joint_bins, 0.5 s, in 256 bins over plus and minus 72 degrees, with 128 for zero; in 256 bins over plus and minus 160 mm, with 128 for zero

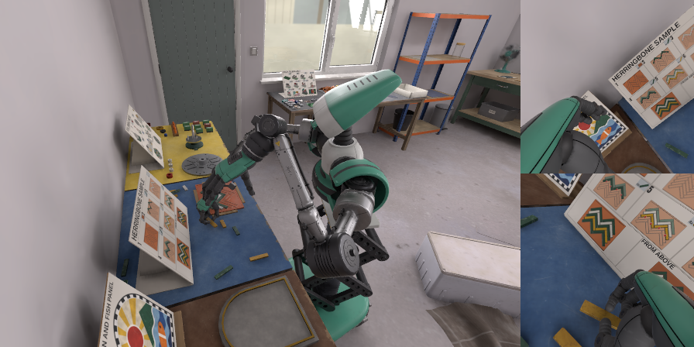R joints 99 24 -113 81 98 -28 14, 567 32 22, -13 16 -98, 73 68 1, 3, tips 18 33 107, 18 58 109, 6 44 63, -10 41 57, -21 41 52. L joints 93 64 -35 112 74 -115 44, 445 319 404, 0 0 -100, -98 -19 0, 96, tips 15 12 123, 21 -106 124, 4 -106 125, -13 -107 122, -28 -104 102. Torso joints 224. Base. Camera 383 881 837, -2 -84 -55, -100 1 3

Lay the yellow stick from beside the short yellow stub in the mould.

110 163 154 139 165 107 54 0 128 128 128 128 128 128 128 128 128 128 129 127 128 128 128 127 128 128 128 128 129 128 255 128 128 128 128 128 128 128 128 128 128 128 128 128 128 128 129 128 128 128
